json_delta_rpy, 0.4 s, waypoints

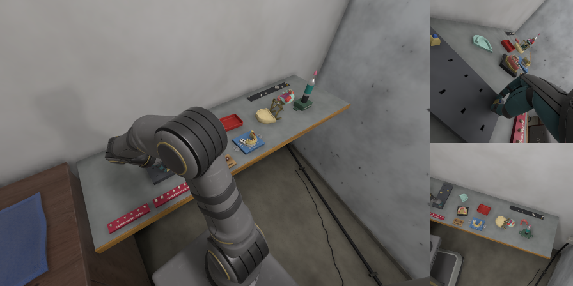R 424 -14 29, 0 -2 -100, -8 -100 2, 3, tips 13 28 105, 14 50 105, 6 37 59. Base. Head -39 48. Camera 1 109 608, 52 -43 -74, -63 -78 0

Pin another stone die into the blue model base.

{"arm": {"position": {"x": 0.5, "y": -0.1, "z": 10.3}, "rotation": {"roll": 0.2, "pitch": -0.1, "yaw": 0.4}, "grip": 0.00, "thumb": {"thumb_x": 0.7, "thumb_y": 9.2, "thumb_z": -2.8}, "index": {"index_x": 1.2, "index_y": -8.4, "index_z": -2.8}, "middle": {"middle_x": 0.0, "middle_y": 0.0, "middle_z": -4.3}}, "base": {"forward": 0.1, "left": 0.2, "turn_left": 0.0}}
